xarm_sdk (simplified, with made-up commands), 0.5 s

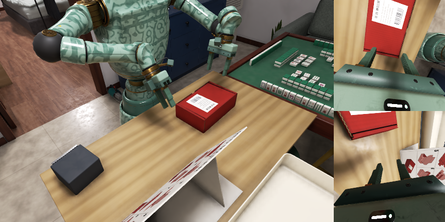R 510 -210 926, 58 3 -82, 81 3 58, 40. L 511 80 950, 2 -25 -97, -100 -5 -1, 70. Base. Camera 995 -632 1442, -58 49 -65, 68 73 -5
right.set_servo_cartesian([509.7, -210.1, 925.9, 144.6, -0.6, 92.4])
right.set_gripper_position(311)
left.set_servo_cartesian([511.1, 79.5, 950.0, -179.7, -14.6, -87.3])
left.set_gripper_position(539)
base.move(0.0, 0.0, 0.0)

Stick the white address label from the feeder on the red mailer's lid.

right.set_servo_cartesian([509.5, -210.2, 925.7, 144.6, -0.6, 92.4])
left.set_servo_cartesian([509.5, 106.0, 957.6, -180.0, -14.7, -87.3])
